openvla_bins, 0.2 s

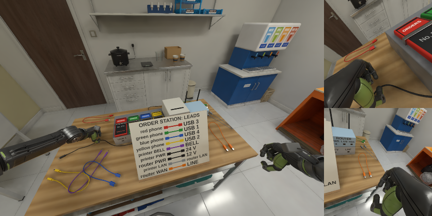R 392 207 427, -24 67 71, 49 -54 68, 10, tips 18 29 107, 17 65 108, 6 44 74, -10 40 66, -21 39 59. L -408 203 714, 15 74 65, 28 60 -75, 9, tips 18 -29 106, 18 -64 108, 6 -43 74, -10 -40 66, -22 -39 60. Base. Head 4 39. Camera 630, 0 -78 -63

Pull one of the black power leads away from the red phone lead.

128 128 128 128 128 128 27 128 128 128 128 128 128 128 128 128 128 128 128 128 128 128 127 130 129 128 135 133 26 128 128 128 128 128 128 128 128 128 128 128 128 128 128 128 128 128 128 128 128
